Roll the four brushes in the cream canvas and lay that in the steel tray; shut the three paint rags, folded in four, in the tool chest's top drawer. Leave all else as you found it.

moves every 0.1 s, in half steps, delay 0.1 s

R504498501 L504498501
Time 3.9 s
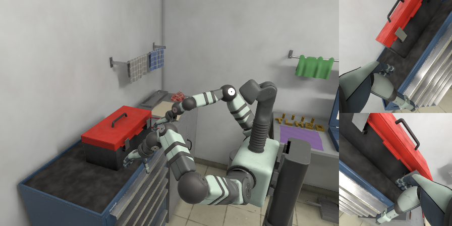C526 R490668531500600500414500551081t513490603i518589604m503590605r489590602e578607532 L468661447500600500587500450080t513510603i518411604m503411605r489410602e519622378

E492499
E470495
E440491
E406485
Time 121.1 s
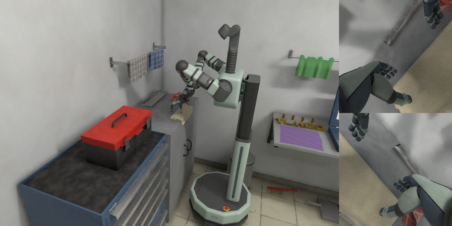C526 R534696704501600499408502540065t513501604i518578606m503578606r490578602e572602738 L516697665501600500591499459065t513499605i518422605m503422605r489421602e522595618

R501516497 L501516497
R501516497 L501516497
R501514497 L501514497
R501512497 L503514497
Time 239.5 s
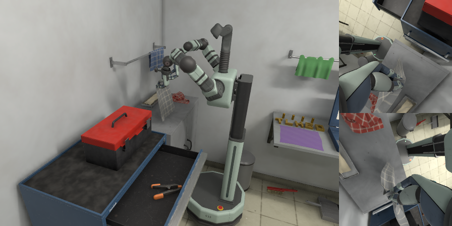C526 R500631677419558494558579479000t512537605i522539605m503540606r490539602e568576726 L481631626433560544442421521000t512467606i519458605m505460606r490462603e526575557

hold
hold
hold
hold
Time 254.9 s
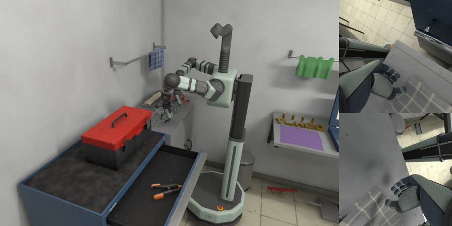C526 R510693677438578492576558471024t512521604i517558605m503558605r489558602e550615733 L491693621452581535424442529024t513479604i517442605m503442605r490442602e505601563

R514474506501502489500 L513474496494498493500
R509484504502502493500 L510484497496500495500
L504492501
hold
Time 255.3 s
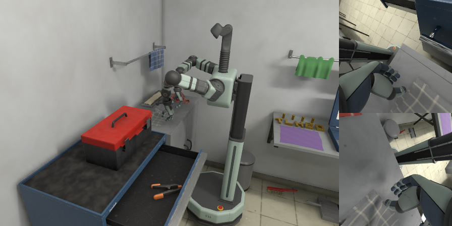C526 R512688678443582494579553470024t512521604i517558605m503558605r489558602e551612733 L493689620456584532421447530024t513479604i517442605m503442605r490442602e506597564

hold
R504500501
B500500496
B500500485
B500500468
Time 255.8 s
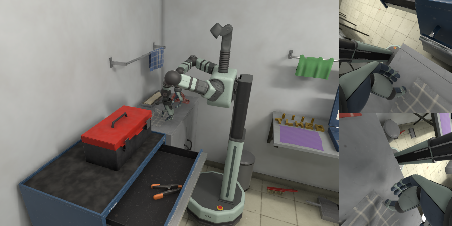C526 R512689678443582494579553470024t512521604i517558605m503558605r489558602e551611734 L493689620456584532421447530024t513479604i517442605m503442605r490442602e506597564

L502498501 B500500451
B500500440
B500500435
B500500438
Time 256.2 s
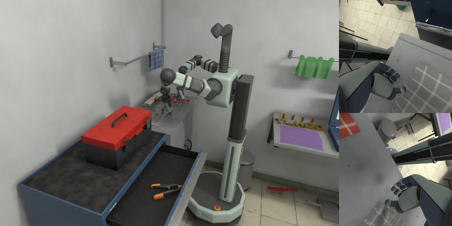C526 R519689690443582502575553460024t512521604i517558605m503558605r489558602e565612740 L493689635461584538425447540024t513479604i517442605m503442605r490442602e498597578

B500500445
B500500458
B500500474
R501498497
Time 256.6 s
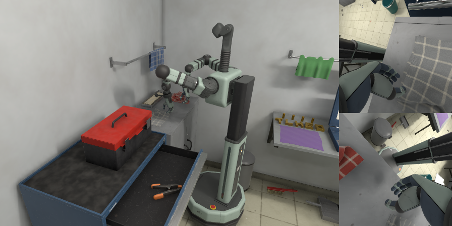C526 R530689704444582511567553448024t512521604i517558605m503558605r489558602e583612745 L495689654467584543433447552024t513479604i517442605m503442605r490442602e490597596

hold
hold
hold
hold
